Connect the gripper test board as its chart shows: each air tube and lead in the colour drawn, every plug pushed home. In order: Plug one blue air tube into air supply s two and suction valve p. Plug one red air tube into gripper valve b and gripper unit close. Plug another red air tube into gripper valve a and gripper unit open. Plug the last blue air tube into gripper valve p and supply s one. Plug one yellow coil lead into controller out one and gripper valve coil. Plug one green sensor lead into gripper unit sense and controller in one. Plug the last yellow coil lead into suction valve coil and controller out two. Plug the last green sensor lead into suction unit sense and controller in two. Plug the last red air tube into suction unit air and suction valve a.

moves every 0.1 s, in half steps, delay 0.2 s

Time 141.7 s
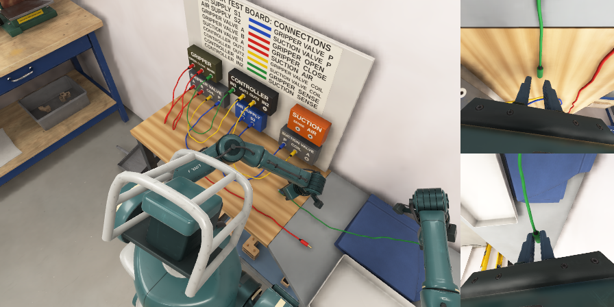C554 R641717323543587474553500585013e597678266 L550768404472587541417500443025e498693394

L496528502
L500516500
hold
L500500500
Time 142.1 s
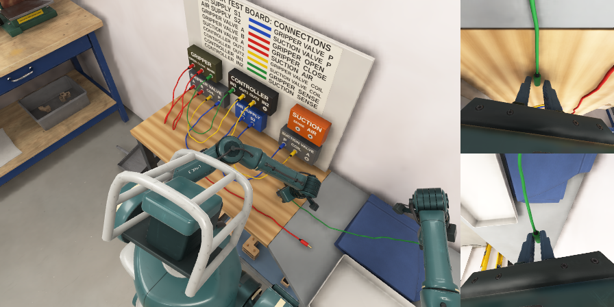C554 R641717324543587474553500585013e597678266 L548775405472587541418500443025e497697395

L500500500500500500475
hold
hold
hold
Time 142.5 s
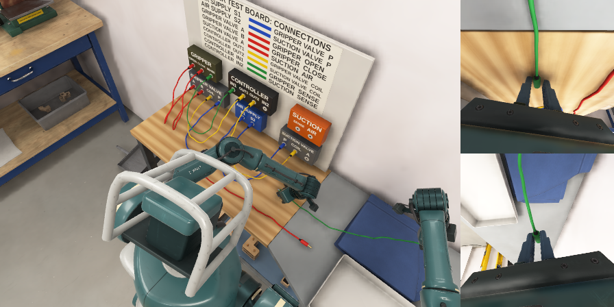C554 R641717324543587474553500585013e597678266 L548776405472587541418500443018e497697395

hold
hold
hold
hold
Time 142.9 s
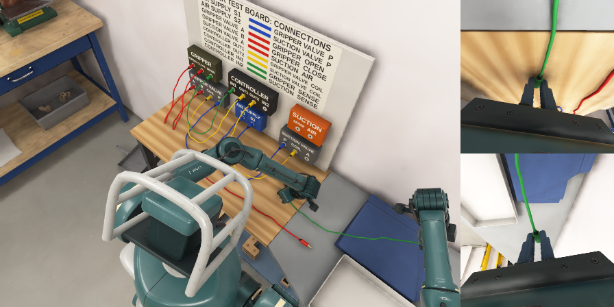C554 R641717324543587474553500585013e597678266 L548776405472587541418500443013e497697395

hold
hold
R493498510500496500500 L499480502500502500500e499480504
R481498523503492500500 L498458503500504500500e494464508
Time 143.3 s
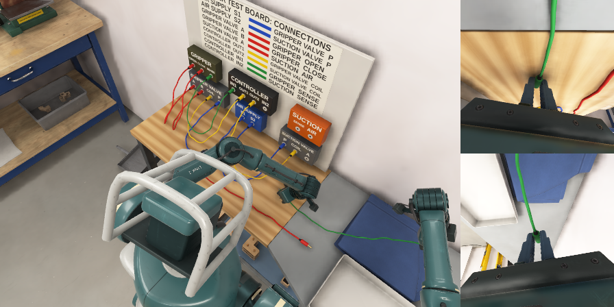C554 R641717324543587474553500585013e597678266 L548776405472587541418500443013e497697395

R460496550507482497500e499490512 L495446511500510500500e484454516
R441496573509474494500 L490448520500516500500
R429494589511468495500 L486450530500522500500
R427496593512468496500 L482454536500528500500
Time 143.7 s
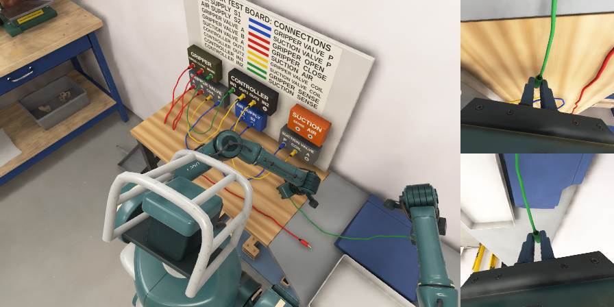C554 R635717331546587480545497589013e597677267 L548767406474587543415500448013e496691397

R428498591512468496500 L481456540500530500500
R426500590512466496500 L479460544499530502500
R426502590511466498500 L478462545499532502500
R425502591513468499500e494488547 L476462547500532500500
